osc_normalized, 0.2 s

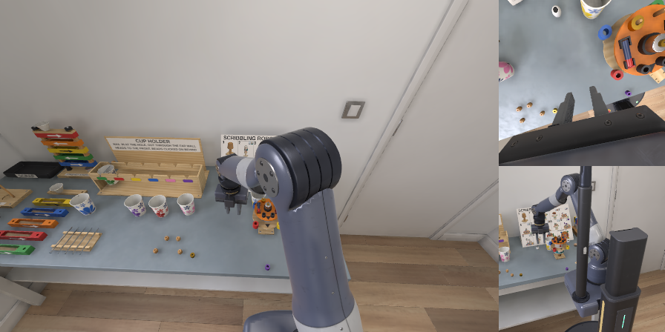R 466 238 928, 0 -1 -100, -9 -100 1, 32. Base. Camera 26 158 1528, 76 3 -65, 5 -100 0

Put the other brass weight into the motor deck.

[-0.158, 0.239, -0.100, -0.013, -0.001, 0.037, 0.42, 0.000, 0.000, 0.000]
